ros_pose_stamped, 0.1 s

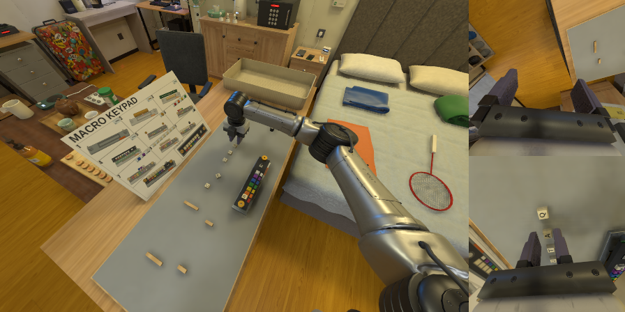R 623 -273 56, 0 0 -100, -84 -54 0, 25. L 351 407 337, 0 0 -100, 0 -100 0, 94. Base. Head -30 54. Camera 223 -36 570, 51 -29 -81, -50 -87 0
right_pose: {position: {x: 0.6231, y: -0.2732, z: 0.0556}, orientation: {x: 0.878, y: -0.479, z: 0.000, w: 0.000}}
right_gripper: {position: 0.0254}
left_pose: {position: {x: 0.3512, y: 0.4074, z: 0.3375}, orientation: {x: -1.000, y: -0.001, z: 0.000, w: 0.000}}
left_gripper: {position: 0.0940}
base: {forward: 0.0000, left: 0.0000, turn_left: 0.000}
head: {pan: -0.518, tilt: 0.947}

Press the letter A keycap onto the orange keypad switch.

right_pose: {position: {x: 0.6231, y: -0.2733, z: 0.0441}, orientation: {x: 0.876, y: -0.483, z: 0.000, w: 0.000}}
left_pose: {position: {x: 0.3513, y: 0.4074, z: 0.3375}, orientation: {x: -1.000, y: -0.001, z: 0.000, w: 0.000}}
base: {forward: -0.0001, left: 0.0001, turn_left: 0.000}
head: {pan: -0.516, tilt: 0.947}
